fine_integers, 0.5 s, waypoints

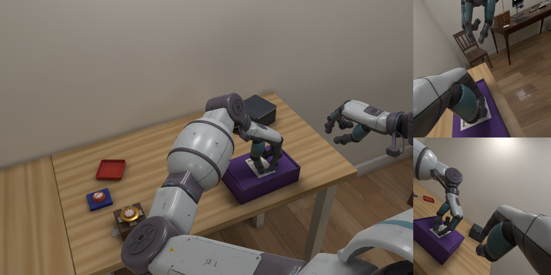R 626 -183 1000, 48 15 -87, 83 23 50, 5, tips 21 40 153, 24 76 155, 9 54 93. L 696 -9 881, -17 1 -99, -4 100 2, 1, tips 19 -43 153, 24 -74 154, 8 -54 91. Base. Camera -22 488 1716, 71 -30 -64, -41 -91 -3
62604,-18275,100049,16713,22125,6037,471,2100,4017,15325,2360,7623,15467,889,5433,9256,69593,-910,88124,661,-29741,-277,122,1935,-4254,15262,2390,-7412,15433,850,-5420,9090,0,0,0

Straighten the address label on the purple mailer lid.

62601,-18257,100069,16720,22123,6037,2860,2109,2218,15328,2090,9349,15465,887,5444,9190,66239,5213,93854,3310,-30016,393,8249,2189,1247,15204,2197,-12944,15229,850,-5421,9310,10,-4,3
